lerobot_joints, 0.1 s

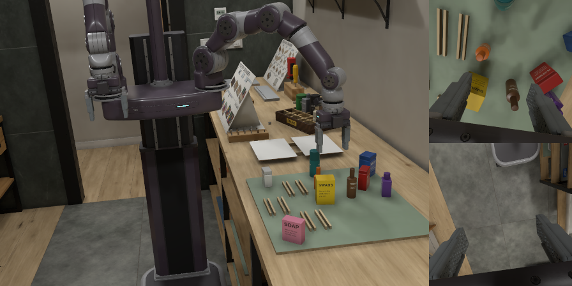R joints -5 -13 29 122 0 41 5, 307 -166 316, 0 0 -100, 0 100 0, 94. L joints 47 43 24 71 1 40 -46, 385 536 162, 1 0 -100, -3 100 0, 76. Torso joints 862. Base. Camera 1725 42 705, -94 8 -34, 11 99 -7
{"right_j1.pos": -5.1, "right_j2.pos": -12.6, "right_j3.pos": 29.5, "right_j4.pos": 122.5, "right_j5.pos": 0.0, "right_j6.pos": 40.7, "right_j7.pos": 5.1, "right_grip.pos": 100, "left_j1.pos": 47.0, "left_j2.pos": 43.3, "left_j3.pos": 24.5, "left_j4.pos": 71.4, "left_j5.pos": 0.5, "left_j6.pos": 40.2, "left_j7.pos": -45.9, "left_grip.pos": 81, "t1.pos": 862.1, "forward.pos": 0.0, "left.pos": 0.0, "turn_left.pos": 0.0}

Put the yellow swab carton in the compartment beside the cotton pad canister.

{"right_j1.pos": -5.2, "right_j2.pos": -12.6, "right_j3.pos": 29.4, "right_j4.pos": 122.5, "right_j5.pos": 0.0, "right_j6.pos": 40.8, "right_j7.pos": 5.2, "right_grip.pos": 100, "left_j1.pos": 40.5, "left_j2.pos": 47.6, "left_j3.pos": 22.2, "left_j4.pos": 66.7, "left_j5.pos": 0.9, "left_j6.pos": 43.4, "left_j7.pos": -48.6, "left_grip.pos": 81, "t1.pos": 862.1, "forward.pos": 0.1, "left.pos": 0.0, "turn_left.pos": 0.0}
